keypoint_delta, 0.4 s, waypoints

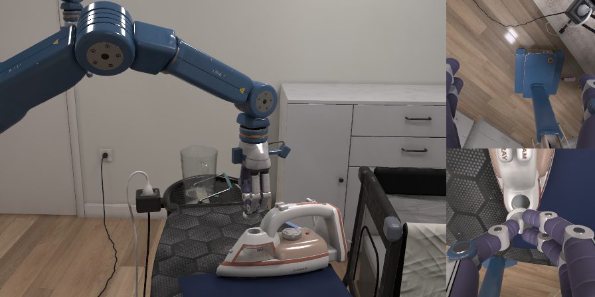R 63 437 990, -1 100 0, 38 0 -93, 2, tips 0 -10 145, 12 10 147, -12 8 147. L -451 231 1555, 0 100 0, 68 0 -73, 126, tips 0 75 145, 12 -74 147, -12 -74 147. Camera 1472, 0 30 95, 100 -1 0

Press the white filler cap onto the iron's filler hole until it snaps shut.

R508530503501501496497501504t500510495i500493497m500492496 L500500500500500500500500500
